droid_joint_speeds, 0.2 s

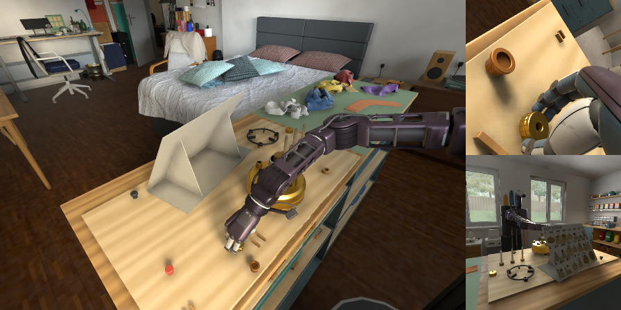R joints 75 21 -91 76 67 -42 -3, 594 20 27, 18 -10 -98, 50 87 0, 26, tips 12 20 105, 20 59 106, 5 58 106, -8 34 55, -18 33 50. Torso joints 682. Base. Camera 518 374 573, 20 -79 -58, -97 -24 -1

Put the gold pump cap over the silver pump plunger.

[0.00, 0.00, 0.00, 0.00, 0.00, 0.00, 0.00, 0.86, 0.005, 0.010, -0.004, -0.004, -0.004, -0.003, 0.000, 0.002, -0.004, 0.000, 0.001, -0.005, 0.000, 0.000, 0.000, 0.000, 0.000, 0.000, 0.00]
